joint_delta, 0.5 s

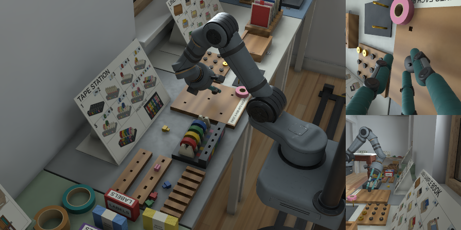R joints 19 -12 33 121 -79 61 -19, 477 -296 83, -16 -69 -71, -76 54 -36, 36. Torso joints 669. Base. Camera -16 1084 1232, 33 -67 -67, -90 -44 -1

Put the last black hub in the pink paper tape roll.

R577551485525505506513490 B500500500
